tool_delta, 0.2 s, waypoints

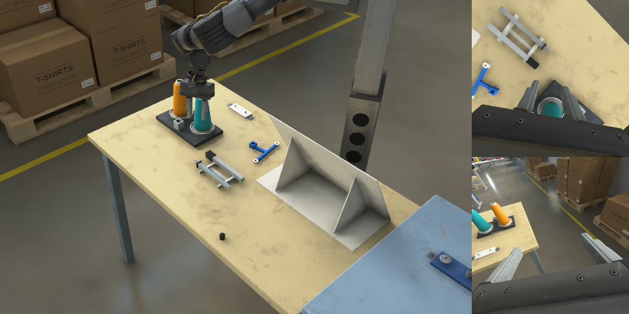R 49 959 2150, -84 42 -34, -42 -10 90, 110. L -129 1054 1491, -4 97 -23, -94 5 34, 42. Camera 1211, 0 64 77, 100 -1 0

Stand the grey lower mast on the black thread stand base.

R500500500 L509484515516510467500
